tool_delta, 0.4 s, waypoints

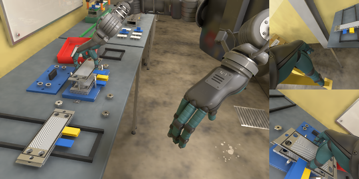R -192 442 819, -1 100 0, -99 -1 15, 71, tips 15 4 125, 24 89 125, 6 89 125, -10 43 56. L 146 304 324, 0 100 0, 85 0 53, 96, tips 15 12 123, 21 -106 124, 4 -106 125, -12 -107 122. Base. Camera 533, 3 56 83, 100 -5 0

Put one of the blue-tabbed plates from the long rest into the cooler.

R500500506501499499485t501524499i499487500m500489499r500499500 L500500500
